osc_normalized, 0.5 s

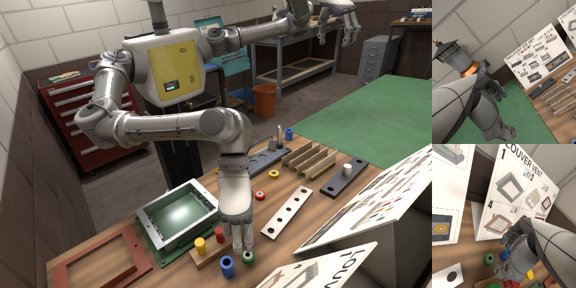R 798 -234 86, -1 0 -100, 73 -68 -1, 46, tips 14 20 134, 25 82 135, 6 82 135, -11 44 71. L 617 335 362, 0 0 -100, -100 0 0, 66, tips 12 -10 134, 25 -92 136, 6 -92 136, -11 -44 71. Base. Camera 1066 -433 534, -73 44 -53, 58 80 -13

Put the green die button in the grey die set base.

[0.028, -0.005, -0.250, 0.006, 0.001, -0.063, 0.10, 0.000, 0.000, 0.000, 0.000, 0.000, 0.000, 0.000, 0.000, 0.000, 0.000, 0.000, 0.000, -0.002, 0.001, 0.000, 0.000, 0.000, 0.000, -0.27, 0.000, 0.000, 0.000, 0.000, 0.000, 0.000, 0.000, 0.000, 0.000, 0.000, 0.000, 0.000, 0.000, 0.000, 0.000]
